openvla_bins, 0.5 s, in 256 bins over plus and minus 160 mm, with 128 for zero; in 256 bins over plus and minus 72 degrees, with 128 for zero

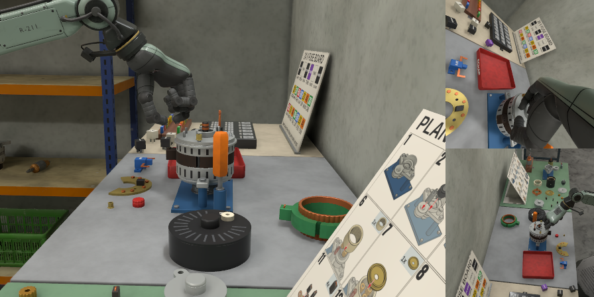R -104 -48 870, 21 98 1, 72 -16 68, 7, tips 22 38 128, 24 75 130, 8 53 89, -13 49 80. Base. Camera 323, 2 -97 -25

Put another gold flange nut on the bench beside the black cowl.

174 112 155 119 154 123 13 128 128 128 128 128 128 128 128 128 128 128 128 128 128 128
